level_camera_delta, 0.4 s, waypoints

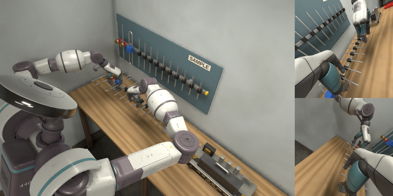R -50 1015 1033, 2 100 2, -68 0 73, 33, tips 21 21 153, 21 96 155, 9 54 93. L -197 1015 1232, 0 100 1, -100 0 -5, 19, tips 21 -31 153, 23 -85 155, 9 -54 93. Base. Camera 1211, 3 68 73, 100 -4 0

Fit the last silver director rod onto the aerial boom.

R475491476499500501505t500496500i500503500m500500500 L500500500500500500499i500500500m500500500 B500500500
